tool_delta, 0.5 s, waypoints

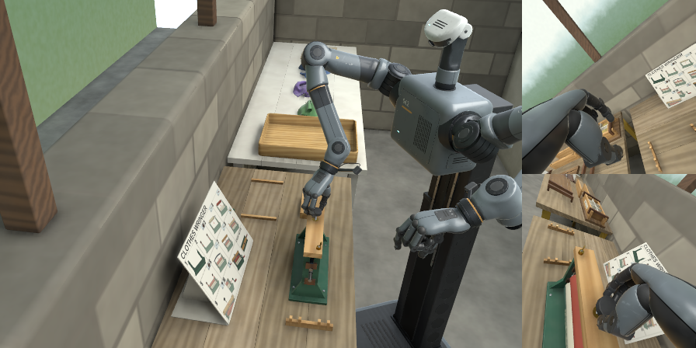R 210 963 1306, 0 100 0, -75 0 -66, 29, tips 17 25 123, 26 71 124, 6 69 124, -14 43 56. L 357 714 825, -28 96 -2, 96 28 5, 26, tips 16 -18 124, 26 -75 125, 6 -44 75, -13 -40 67. Base. Camera 1225, 1 53 85, 100 -2 0

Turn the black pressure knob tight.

R500500500500500611485t504526492i499487497m500488496r500499500 L500500501500500500499t500500500i500500500m500500500r500500500 B500500500
